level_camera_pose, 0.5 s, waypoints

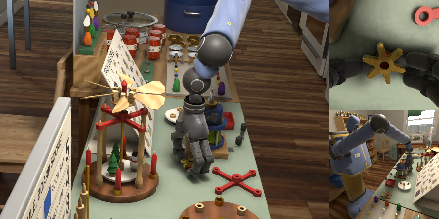R 122 793 1365, 0 100 0, 47 0 -88, 54, tips 0 -39 163, 15 38 164, -15 38 164. Base. Camera 807, 3 41 91, 100 -7 0
R530698591500600500547500412054t500500500i500500500m500500500 B500500500

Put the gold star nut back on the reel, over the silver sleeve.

R530699591500600500547500412045t500505496i500495496m500495496
